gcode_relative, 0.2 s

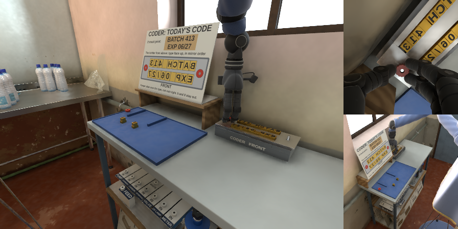R 865 -263 70, 1 1 -100, -72 -70 -1, 14, tips 0 -19 176, 15 17 177, -15 18 177. Base. Camera 313 -606 320, 58 73 -36, 78 -63 -2

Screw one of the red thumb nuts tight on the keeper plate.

G91 G1 X0.4 Y-0.5 Z0.1 A0.0 B0.1 C-9.5 S0.0
M100 (thumb) 0.0 0.9 0.3
M100 (middle) 0.0 -1.2 -0.3
